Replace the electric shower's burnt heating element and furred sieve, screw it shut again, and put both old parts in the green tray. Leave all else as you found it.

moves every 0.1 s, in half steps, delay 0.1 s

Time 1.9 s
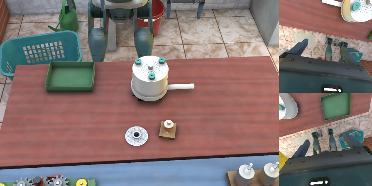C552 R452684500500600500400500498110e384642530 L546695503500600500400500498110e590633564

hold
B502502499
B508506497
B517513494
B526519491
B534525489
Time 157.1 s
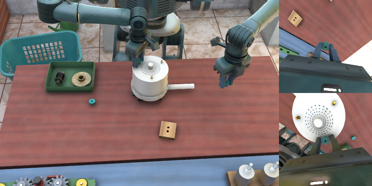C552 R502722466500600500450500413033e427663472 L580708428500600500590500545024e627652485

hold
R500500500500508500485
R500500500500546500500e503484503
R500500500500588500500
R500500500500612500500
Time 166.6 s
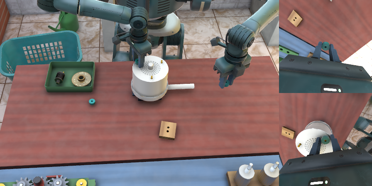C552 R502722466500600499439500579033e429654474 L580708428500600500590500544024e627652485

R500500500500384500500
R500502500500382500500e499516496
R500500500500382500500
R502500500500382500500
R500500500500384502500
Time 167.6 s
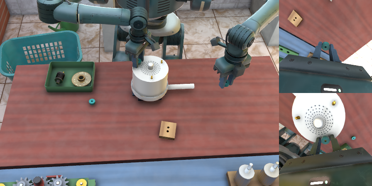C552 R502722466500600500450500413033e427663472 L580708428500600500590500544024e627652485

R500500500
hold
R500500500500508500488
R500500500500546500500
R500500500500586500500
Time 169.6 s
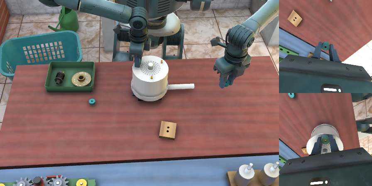C552 R502722466500600500538500593025e431646476 L580708428500600500590500545024e627652485

R500500500500612500500
R500500500500612500500e515468513
R500500500500610500500
R500500500500594500500
R500500500500574500500
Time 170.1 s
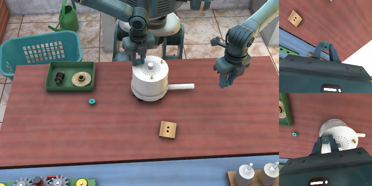C552 R502722466500600500598500519025e434639479 L580708428500600500590500544024e627652485

R500500500500564500500
R500500500500562500500
R500500500500560500500
R500500500500560500500e515476513
R500500500500562500500
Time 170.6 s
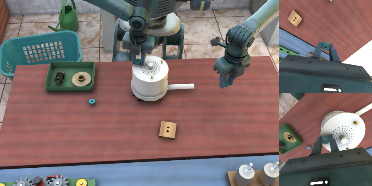C552 R502722466500600500595500468025e436635481 L580708428500600500590500545024e627652485

R500500498500560500500
R500500500500482500500
hold
hold
hold
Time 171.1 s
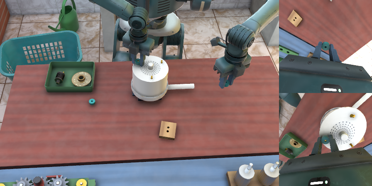C552 R502722466500600500589500455024e437634482 L580708428500600500590500545024e627652485

hold
R500500500500500500515
hold
hold
hold
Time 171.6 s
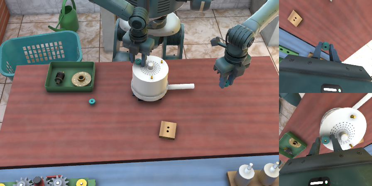C552 R502722466500600500589500455039e437634482 L580708428500600500590500545024e627652485

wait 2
L493500506
L477500518
R500490500 L456502533
R496470499 L435502548
R484452493500496500504 L421502559500498500500
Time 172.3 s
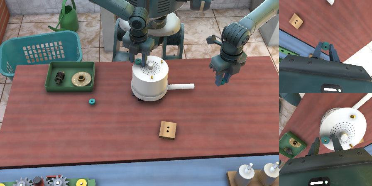C552 R502721466500600500590500455039e436633483 L574709433500600500590500545024e626651485

R459448481502484500500 L414504565
R434464470502474500500 L414504565500498502500e470472484
R413492461500466500500 L414504563
R407522460500462502500 L414504565
R411548463500460502500 L414504565
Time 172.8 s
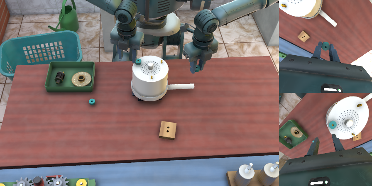C552 R487713459500600500597500474043e419637488 L552709449500600500589500546024e617644480

R420564463500462500500 L414504565500498502500
R424574466500462500500e454548505 L414504565e431464475
R427578468500462500500 L420508562
R431582469498462500500 L428514554
R438586471498462500500 L446522541
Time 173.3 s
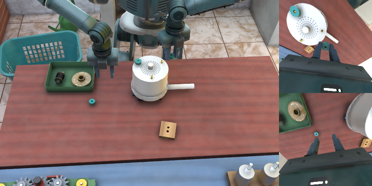C552 R466731450500600501600500508043e407651489 L530711466500600500588500547024e600636474

R447588475500462500500e470566497 L472526521
R457586481500466500500e476566495 L491526506
R468568487498474500500 L500516500
R482544492498482500500
R491520496
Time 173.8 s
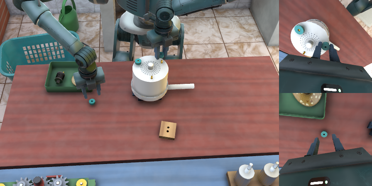C552 R455751445500600500593500536043e403664488 L525716470500600500588500547024e595636471

R498506499
hold
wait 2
L500500500500498500500
L501500498500492500500
L503502493500486500500
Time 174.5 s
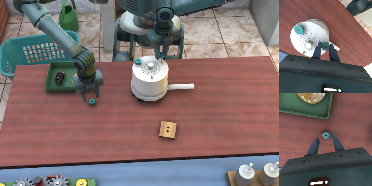C552 R454753445500600500592500538043e403664488 L525716470500600500588500548024e595636471

L504502491500480500500
L506502490500480500500
L504502493500480500500
L504502493500480500500
L503504495500478500500
